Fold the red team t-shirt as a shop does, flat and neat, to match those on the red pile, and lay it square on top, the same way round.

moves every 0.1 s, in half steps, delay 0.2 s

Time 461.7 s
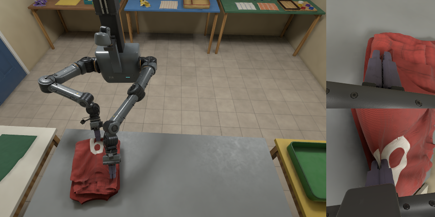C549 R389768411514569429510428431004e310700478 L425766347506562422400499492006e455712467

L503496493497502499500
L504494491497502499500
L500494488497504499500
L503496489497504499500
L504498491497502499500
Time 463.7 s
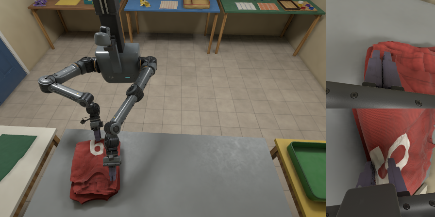C549 R389768411514569429510428432026e310700478 L426764343504559419400500496006e453714468

R500494504500500500504
R500496504
R499496503
hold
hold
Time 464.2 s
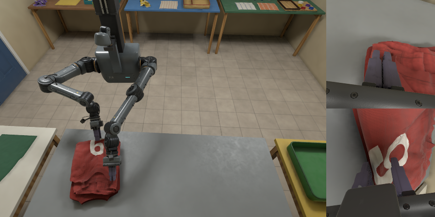C549 R389767412514569429510428432036e310699478 L426764343504559419400500496006e453714468

R499486505
R497470514502500499504e497478507
R492458514501498502500e493470511
R489454509499496505505e495468512
R488460500497488514500
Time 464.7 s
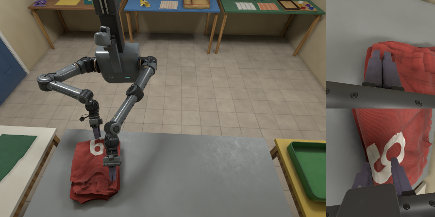C549 R388761414514569429511428432036e308695480 L426764343504559419400500496006e453714468

R488468488496482521506
R487472478494480522500
R484476470493478523500
R482478462494478525500
R482478457494480525500
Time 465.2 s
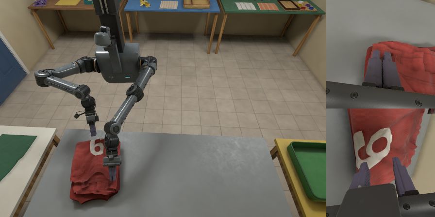C549 R385752410513568428535429439042e307690483 L426764343504559419400500496006e453714468

R481482453493480523500
R480484451493480523503
R479486449493480523500
R481490448493478523500
R482492450494478525500e508492498
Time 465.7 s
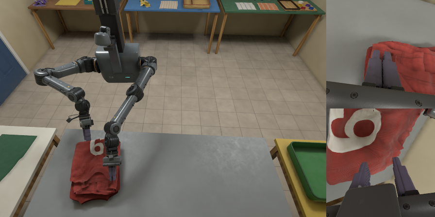C549 R379747397512567427561437452042e307689483 L426764343504559419400500496006e453714468

R483494452494478525500e510492497
R486496453493478523500e508494498
R484502454493480523500
R485502455493480523500
R484504454493480523503
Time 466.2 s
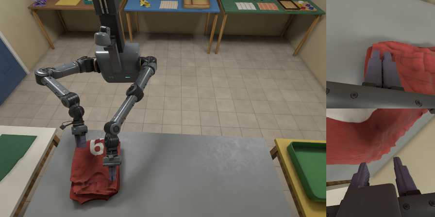C549 R374746383512565425582452471045e309687482 L426764343504559419400500496006e453714468

R483506452494480525500
R485506451494478525504
R486508450493478523500
R486510450494480522505
R485514448494480522500
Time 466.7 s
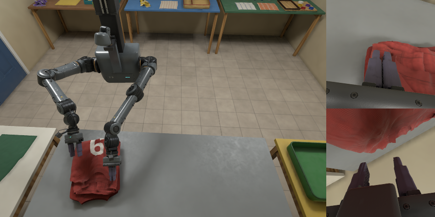C549 R370748370512564424595471492045e314689479 L426764343504559419400500496006e453714468

R487516447493478523506
R484518446493478523500
R485518448493480523500
R491516457495484519500
R493512469495488512500
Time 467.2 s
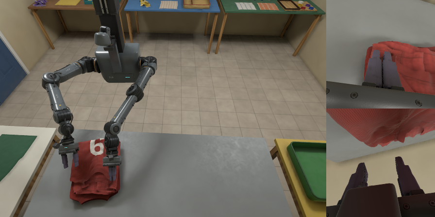C549 R366753355514562423599493512051e322693474 L426764343504559419400500496006e453714468

R495508484497494507500
hold
hold
hold
R501502497
R500508493
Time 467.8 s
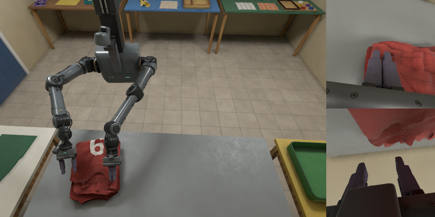C549 R365754351514562423598500518051e326695472 L426764343504559419400500496006e453714468

R500514488
R502518487500500500497
R502520487
R500518488
R500520488
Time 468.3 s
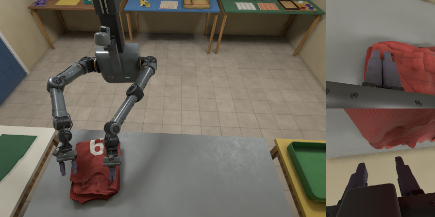C549 R365758348514562423598500518051e329698470 L426764343504559419400500496006e453714468

R501520490
R501520490
R501522490
R502522492
R501522495
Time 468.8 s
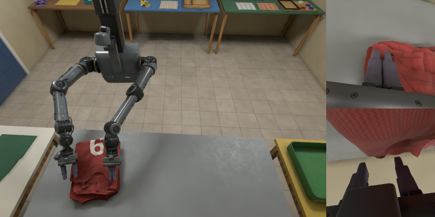C549 R365763345514562423598500518048e332703468 L426764343504559419400500496006e453714468

R500518496
R500512496
R501506497
hold
R500500500
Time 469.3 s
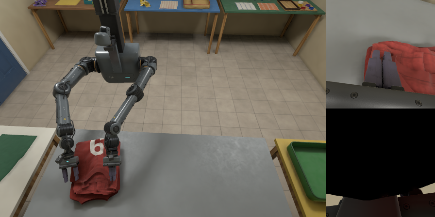C549 R365768344514562423598500518048e334706468 L426764343504559419400500496006e453714468

hold
R500500500498500501493
hold
hold
hold
R500500500500500500494
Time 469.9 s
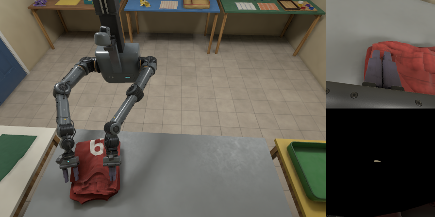C549 R365768344514561422598500518041e334706468 L426764343504559419400500496006e453714468

hold
R500500500500500500494
hold
hold
hold
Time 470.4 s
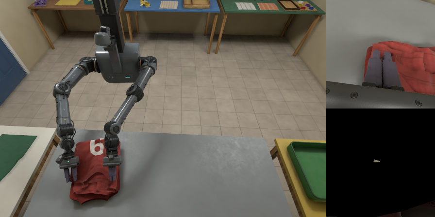C549 R365768344514561422598500518029e334706468 L426764343504559419400500496006e453714468

R500500500500500500493
hold
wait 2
R500500500500500500494
hold
hold
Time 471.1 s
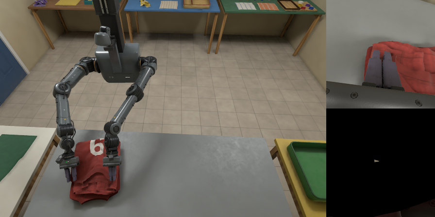C549 R365768344514561422598500518016e334706468 L426764343504559419400500496006e453714468

hold
R500500500500500500492
R500500500500500500492
R500500500500500500495
hold
hold
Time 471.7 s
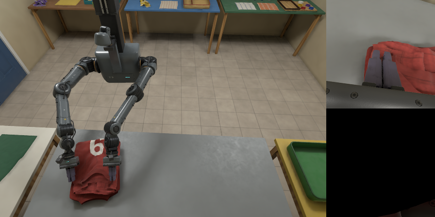C549 R365768344514561422598500518005e334706468 L426764343504559419400500496006e453714468

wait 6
R500494500 L500498500
R500488500 L500494500
R501482497497500499500 L500490500
R502480496 L502490499498502501500
R501480495497500499500 L502490499
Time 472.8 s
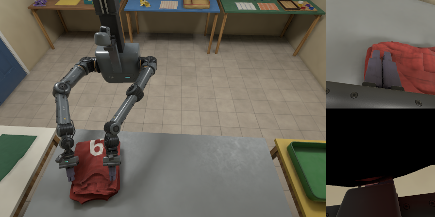C549 R365766343514561422598500518004e334705468 L426763343504559419400500496006e453713467

R503480493496500498500 L503490498
R501480495 L500490500
R499484494497502499500 L500492500498502501500
R501486490495500499500 L502492496496502500500
R505490488495500499500 L504492495495502499500
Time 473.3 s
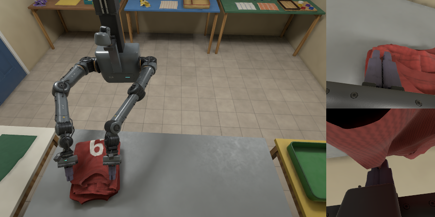C549 R366761342514558420598500518004e334704468 L426760343502558418400499497006e457710467

R502490485493500500500 L502492492495504499500
R503490482493500500500 L502490487493504500500
R504492479492500498500 L501492483493502500500
R503494477492500498500 L503494482493502500500
R502496480492500498500 L502496485491504501500
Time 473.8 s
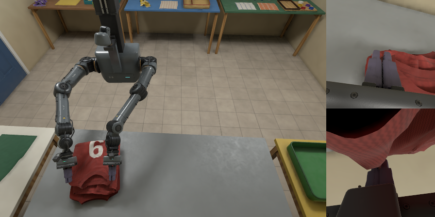C549 R367758337515553417598500518004e337706467 L427758340501553415400500499006e458710466

R503498482492500498500 L502498485491504501500
R503502482490500499500 L502502485491504501500
R502504480489500497500 L501504486488506500500
R502508480489500497500 L501508486488506500500
R504510484490500499500 L503508486491504501500
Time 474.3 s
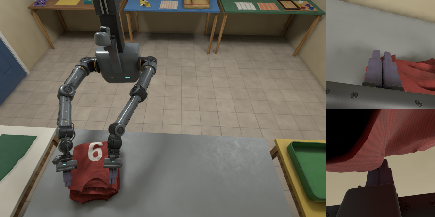C549 R367758332516545412598500518004e341712466 L427758336497545411400500503006e460713466

R503510489492502498500 L501508490491504501500
R499506491495502499500 L500508493
R499504494497500499500
R501500497 L499500498498500501500
hold
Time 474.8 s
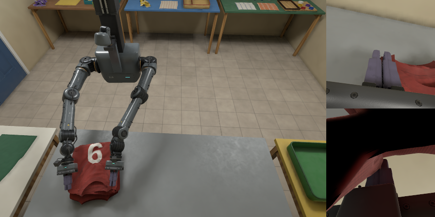C549 R368760329516539410598500518004e345718466 L428760333494540408400500506006e460717466

hold
hold
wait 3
R501502497498500501500 L501500497499502498500
R501504495497500499500 L500502496497502499500
R503506493495500499500 L500506496496502500500
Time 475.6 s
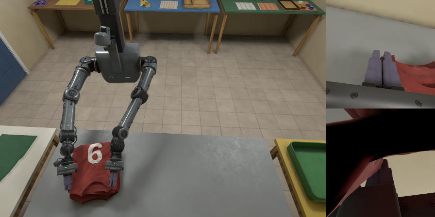C549 R368760329516539409598500518004e346718466 L428760333494539408400500506006e460718466

R502504492493500500500 L501508495495502499500
R501504490493500500500 L502506492495502499500
R501508490495500499500 L501506490494502501500
R499508494 L500504493496502500500
R502504499497500499500e517520506 L501502497497500499500
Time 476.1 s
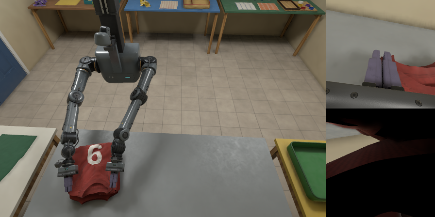C549 R368762326517534408598500518004e354726466 L428762331492534406400500508006e457723467

Re508512502 L501502497497500499500
R502496499497500499500
hold
hold
hold
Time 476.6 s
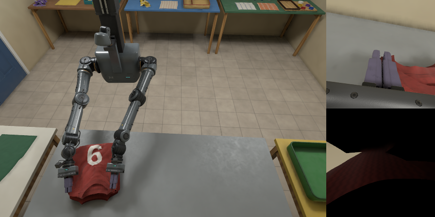C549 R368762326517532407598500518004e357729467 L428762331492532406400501508006e456725467

hold
hold
R500500500500500500518 L500498500500500500516
hold
L500500500
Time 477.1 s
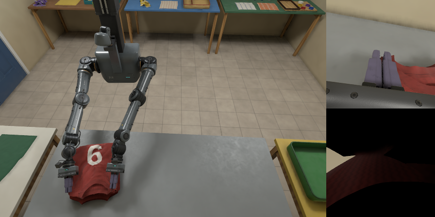C549 R368762326517532407598500518004e357730467 L428762331492533406400501508006e456725467

hold
hold
hold
R500500500500500500520 L502500499500500500520
hold
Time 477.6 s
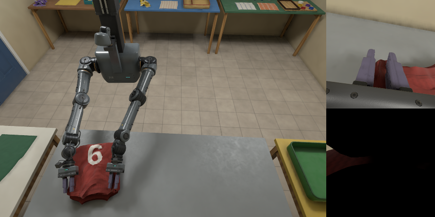C549 R368762326517532407598500518022e358730467 L428762331492533406400501508022e456725467

hold
L498500501
hold
hold
hold
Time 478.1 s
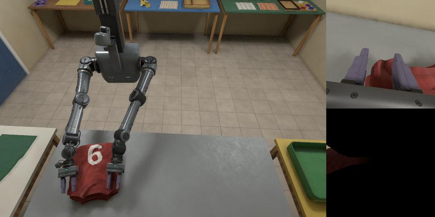C549 R368762326517532407598500518042e357730467 L428762331492533406400501508042e456725467

hold
R500488500503500501503e463462492 L499488503503500501500
R500472504505500501507e436434489 L500472507505498501506
R492456510508500502500 L499452510509498499500
R499442517513500502510 L494446517512498500510e534440494
R495446524514500503500 L496446525513498499500
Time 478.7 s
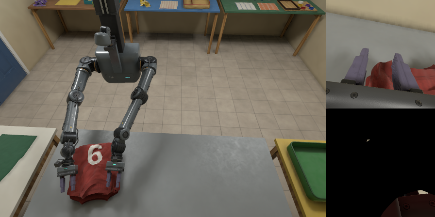C549 R368756327517536408598500518049e347718466 L428756332493536407400500507042e461716466

R497450530514500503504 L498450532513498499503
R492454533515500502500 L501452537514498501500
R490454534515500502503 L498456540516498500503
R488456538515500502500 L499456545516498500500
R488460542515500502503 L497460550516498500504
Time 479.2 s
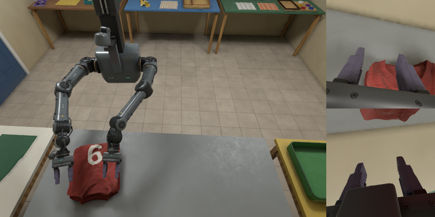C549 R366742336515548414598500518059e336700468 L427742341495548412400500505058e470700466

R488462547515500502500 L499462554516498500500
R487464549515500502504 L500464556516498500503
R486464548515500502500 L500466556516498500500
R486468548515500502503e483452522 L499470557516498500503
R487470549515500502500 L497474558516498500500
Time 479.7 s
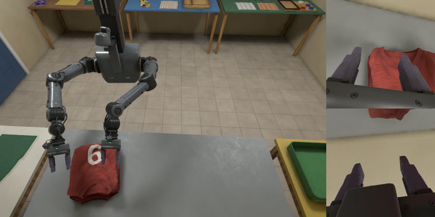C549 R363731349514560421598500518066e328687474 L427731356497560420400499504065e477687469

R488474551516500504503 L496474556516498500503
R490476553516500504500 L494476557516498500500
R489476556515500502503 L495478559516498500504
R487478557515498502500 L495478561516498500500
R488480558515500502504 L495480561516496500503
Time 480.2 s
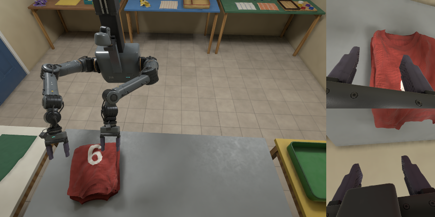C549 R360724363512571431598500518075e323676481 L426724373498571430400499502075e480678473

R489480560515500502500 L493482562516498500500e499468517
R489482560514500503500 L493484562514498501500e500458523
R492488549511500503500 L493488551512498500500e497460523
R493494535510500501500 L494494536509498499500e494470517
R496496516 L497498518e494484510
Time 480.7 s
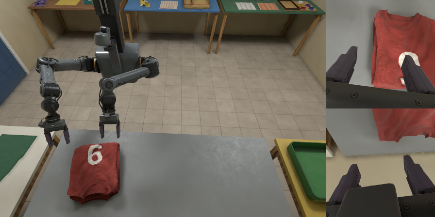C549 R357719379510580440598500518079e317669488 L425719389500579439400499500078e481669478

R500498504 L500500504
hold
hold
R507510503497500499497 L491510501500500500497e495496503
R513522506495500499490 L481522504497500499500e489494504
